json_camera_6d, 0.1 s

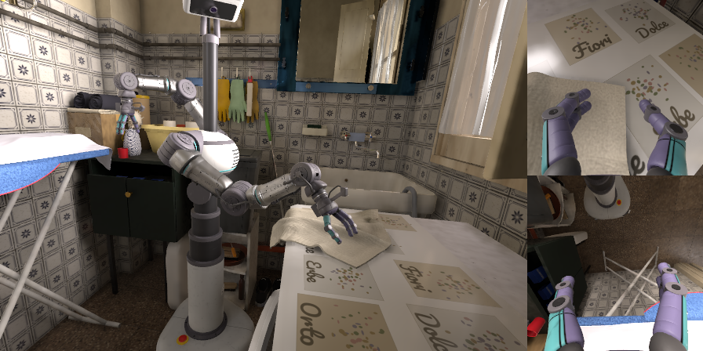R -492 -163 910, -5 97 23, -15 22 -96, 83, tips 0 -50 96, 8 49 97, -8 49 97. L 188 138 571, 47 82 -33, -73 15 -67, 50, tips 0 31 96, 8 -30 96, -8 -30 97. Camera 316, 5 -97 -23
{"right": {"position": [-0.492, -0.163, 0.910], "rotation": [0.988, 0.081, -0.133, -0.148, 0.218, -0.965], "gripper": 0.083, "thumb": [0.000, -0.050, 0.096], "index": [0.008, 0.049, 0.097], "middle": [-0.008, 0.049, 0.097]}, "left": {"position": [0.188, 0.138, 0.571], "rotation": [0.495, -0.558, -0.667, -0.730, 0.150, -0.667], "gripper": 0.050, "thumb": [0.000, 0.031, 0.096], "index": [0.008, -0.030, 0.096], "middle": [-0.008, -0.030, 0.097]}}

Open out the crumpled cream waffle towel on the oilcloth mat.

{"right": {"position": [-0.493, -0.163, 0.910], "rotation": [0.988, 0.081, -0.133, -0.148, 0.218, -0.965], "gripper": 0.083, "thumb": [0.000, -0.050, 0.096], "index": [0.008, 0.049, 0.097], "middle": [-0.008, 0.049, 0.097]}, "left": {"position": [0.188, 0.155, 0.576], "rotation": [0.554, -0.443, -0.705, -0.705, 0.201, -0.680], "gripper": 0.050, "thumb": [0.000, 0.032, 0.095], "index": [0.008, -0.031, 0.096], "middle": [-0.008, -0.031, 0.096]}}
